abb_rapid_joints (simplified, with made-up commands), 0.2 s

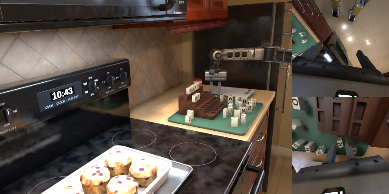R joints 87 96 -85 85 -90 92 -71, 321 -591 66, 0 0 -100, 87 -49 0, 29. L joints 127 14 -83 103 -51 96 -86, 280 -12 276, 0 0 -100, 0 100 0, 110. Torso joints 423. Camera 1006 612 470, -22 -93 -29, -97 25 -6
T_ROB_R: MoveAbsJ [87.4,95.5,-85.4,85.3,-89.9,92.2,-71.1], v10, fine, tool0;
T_ROB_R: g_MoveTo 28.7;
T_ROB_L: MoveAbsJ [127.2,13.9,-82.8,103.0,-51.0,96.0,-86.2], v10, fine, tool0;
T_ROB_L: g_MoveTo 110.0;
Set_torso [422.8];

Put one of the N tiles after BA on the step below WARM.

T_ROB_R: MoveAbsJ [87.2,95.6,-85.6,85.4,-89.9,91.7,-71.0], v20, fine, tool0;
